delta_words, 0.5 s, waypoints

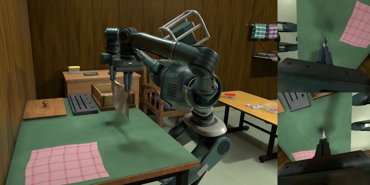R -123 228 1102, 0 100 0, 93 1 36, 2. L -40 228 903, 0 100 1, -93 0 -36, 2. Base. Camera 458, 0 26 97, 100 -2 0

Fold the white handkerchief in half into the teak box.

R right 0 tipaway 0 close 2 L right 0 tipaway 0 close 2 B499430500
